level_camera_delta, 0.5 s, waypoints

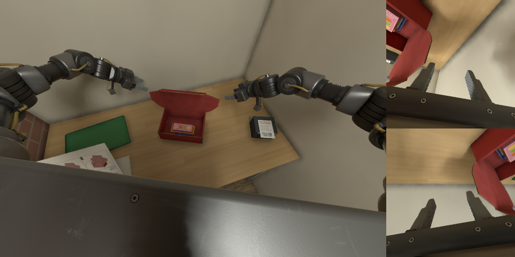R 197 560 521, -48 73 49, -72 0 -70, 62. L -269 559 587, 59 73 34, -50 0 87, 62. Base. Head 8 60. Camera 1565, 0 87 49, 100 0 0

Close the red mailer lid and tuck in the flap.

R488506506500500500500 L504508502500500500500 B500500500
